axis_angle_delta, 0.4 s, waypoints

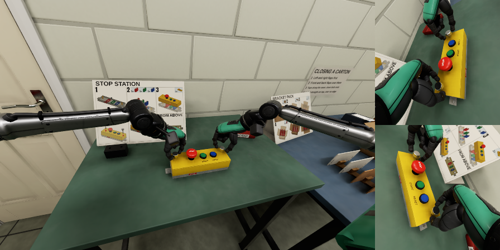R 452 -318 957, 0 0 -100, 80 61 0, 16, tips 15 25 125, 15 69 126, 6 43 73, -10 40 65, -21 38 58. L 475 -128 957, 0 0 -100, -44 90 0, 16, tips 15 -25 124, 15 -68 125, 7 -43 72, -10 -40 64, -22 -39 59. Base. Camera 153 -33 1297, 78 -33 -53, -36 -93 5

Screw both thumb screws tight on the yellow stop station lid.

right position: -0.1 0.0 0.1; rotation: 0.60 -0.21 -0.77 0.1; gripper: 1.4; thumb: 0.0 0.0 0.0; index: 0.0 -0.1 -0.1; middle: 0.0 0.0 0.1; ring: 0.0 0.0 0.1; little: 0.0 0.1 0.1
left position: -0.1 0.0 0.1; rotation: 0.68 0.28 -0.67 0.1; gripper: 1.4; thumb: 0.0 0.0 0.0; index: 0.0 0.0 0.0; middle: 0.0 0.0 0.2; ring: 0.0 -0.1 0.2; little: 0.0 0.0 0.0
base: 0.0 0.0 0.0
